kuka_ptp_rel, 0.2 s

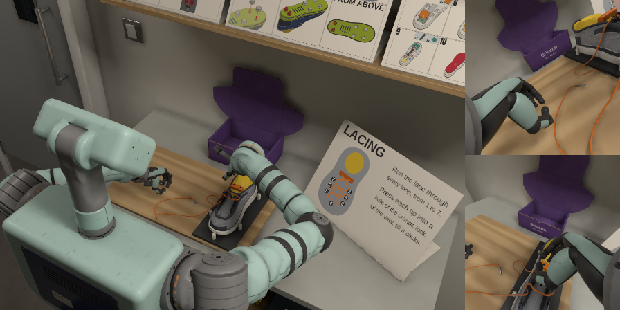R joints 66 31 -62 87 74 -69 99, 529 31 169, -18 50 -85, 98 1 -21, 3, tips 15 28 90, 15 51 92, 5 36 62. L joints 21 53 -37 105 48 -55 69, 478 234 54, 7 -30 -95, -100 -2 -7, 1, tips 15 -29 90, 15 -50 91, 5 -36 62. Torso joints 358. Base. Camera -366 -492 1150, 66 37 -65, 49 -87 0

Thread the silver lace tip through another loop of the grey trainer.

R: PTP_REL {A1 -0.01, A2 0.06, A3 -0.01, A4 0.22, A5 -0.07, A6 -0.08, A7 0.19}
L: PTP_REL {A1 5.87, A2 -1.75, A3 -2.29, A4 -7.90, A5 7.44, A6 1.62, A7 -5.08}
L: GRIP(2.3)
L: SET_index({index_x 0.3, index_y -1.2, index_z 1.1})
L: SET_middle({middle_x 0.1, middle_y 0.1, middle_z 1.0})
